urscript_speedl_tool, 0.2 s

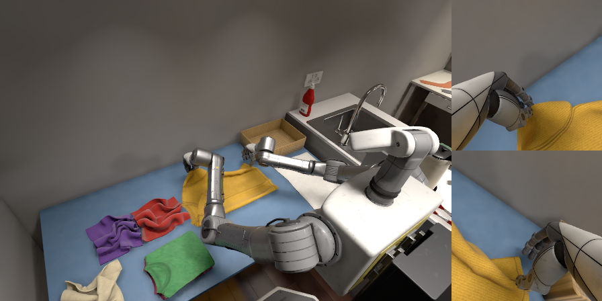R 183 1030 1099, -1 100 2, -44 -3 90, 40, tips 14 24 134, 25 80 135, 7 80 136, -11 79 131. L -116 991 978, -4 100 7, 52 8 -85, 0, tips 20 -55 129, 27 -63 136, 6 -58 134, -11 -55 131. Base. Camera 1081, 4 66 75, 100 -5 0

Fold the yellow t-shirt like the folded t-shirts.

speedl(in_tool([0.028, 0.006, 0.059, -0.01, -0.02, 0.17]), a=5) # right
rq_move(165) # right
set_thumb([-0.001, -0.007, 0.000]) # right
set_index([0.000, 0.000, 0.000]) # right
set_middle([0.000, -0.010, 0.000]) # right
set_ring([0.000, 0.000, 0.000]) # right
speedl(in_tool([-0.002, -0.001, 0.001, 0.00, 0.00, 0.00]), a=5) # left
rq_move(255) # left
set_thumb([0.000, 0.000, 0.000]) # left
set_index([0.000, 0.000, 0.000]) # left
set_middle([0.000, 0.000, 0.000]) # left
set_ring([0.000, 0.000, 0.000]) # left
set_base([0.000, 0.000, 0.00])
